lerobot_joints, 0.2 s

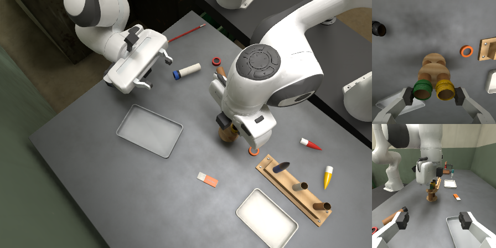R joints 1 34 4 101 81 96 45, 639 -100 1019, -26 96 0, 96 26 0, 80. L joints 9 8 16 124 -3 47 19, 564 131 968, 0 0 -100, 12 99 0, 62. Camera 797 242 1591, -19 -29 -94, -77 64 -4
{"right_j1.pos": 1.2, "right_j2.pos": 33.5, "right_j3.pos": 4.0, "right_j4.pos": 100.9, "right_j5.pos": 80.7, "right_j6.pos": 96.1, "right_j7.pos": 45.3, "right_grip.pos": 100, "left_j1.pos": 8.7, "left_j2.pos": 8.5, "left_j3.pos": 16.0, "left_j4.pos": 124.4, "left_j5.pos": -2.9, "left_j6.pos": 47.5, "left_j7.pos": 19.5, "left_grip.pos": 78}

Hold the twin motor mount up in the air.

{"right_j1.pos": 1.1, "right_j2.pos": 33.6, "right_j3.pos": 4.0, "right_j4.pos": 100.8, "right_j5.pos": 80.7, "right_j6.pos": 96.1, "right_j7.pos": 45.3, "right_grip.pos": 100, "left_j1.pos": 8.2, "left_j2.pos": 5.9, "left_j3.pos": 16.9, "left_j4.pos": 121.5, "left_j5.pos": -1.9, "left_j6.pos": 52.9, "left_j7.pos": 10.4, "left_grip.pos": 72}
